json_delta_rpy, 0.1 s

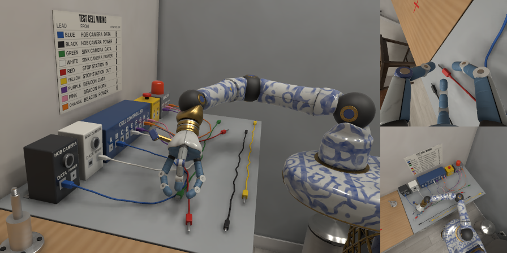R 483 372 67, -12 75 -65, 11 -64 -76, 40, tips 0 -28 146, 24 14 147, -24 14 146. Base. Camera 317 974 433, 23 -92 -32, -96 -26 7

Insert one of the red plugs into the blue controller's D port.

{"arm": {"position": {"x": -3.6, "y": 1.7, "z": -6.5}, "rotation": {"roll": 0.3, "pitch": -0.2, "yaw": 1.6}}}
